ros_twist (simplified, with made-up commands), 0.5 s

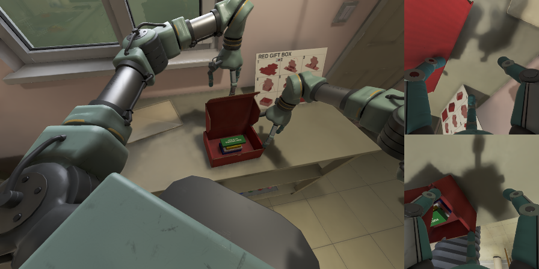R 585 -28 89, -9 11 -99, -33 -94 -8, 126, tips 0 -71 147, 61 36 147, -62 35 146. L 606 192 249, 0 0 -100, -19 98 0, 108, tips 0 62 147, 53 -31 146, -54 -31 146. Base. Head 27 52. Camera 92 35 595, 55 29 -79, 46 -89 0

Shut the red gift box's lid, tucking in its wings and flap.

right_twist: {linear: {x: 0.001, y: 0.000, z: -0.001}, angular: {x: 0.00, y: 0.00, z: 0.00}}
right_gripper: {position: 0.126}
right_thumb: {thumb_x: 0.000, thumb_y: 0.000, thumb_z: 0.000}
right_index: {index_x: 0.000, index_y: 0.000, index_z: 0.000}
right_middle: {middle_x: 0.003, middle_y: 0.001, middle_z: 0.001}
left_twist: {linear: {x: -0.107, y: -0.092, z: -0.025}, angular: {x: 0.00, y: 0.00, z: 0.00}}
left_gripper: {position: 0.108}
left_thumb: {thumb_x: 0.000, thumb_y: 0.000, thumb_z: 0.000}
left_index: {index_x: 0.000, index_y: 0.000, index_z: 0.000}
left_middle: {middle_x: 0.000, middle_y: 0.000, middle_z: 0.000}
cmd_vel: {linear: {x: 0.000, y: 0.000}, angular: {z: 0.000}}
head: {pan: 0.00, tilt: 0.00}
